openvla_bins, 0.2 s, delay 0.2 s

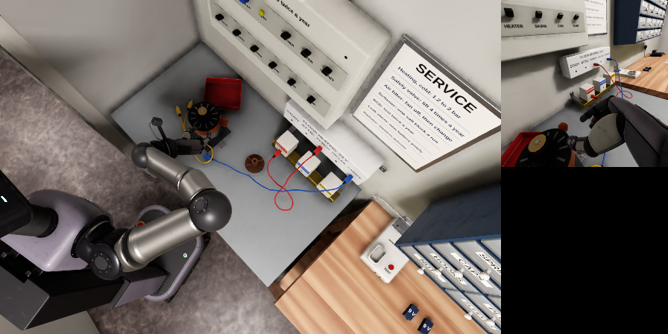R -153 -111 1015, 23 -59 77, 94 35 -1, 17, tips 12 18 105, 13 60 105, 6 36 62, -8 34 55. Base. Camera 1154, 1 -27 -96

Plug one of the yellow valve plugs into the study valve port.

96 122 149 127 125 112 55 128 128 128 128 128 128 128 128 128 128 128 128 128 128 128
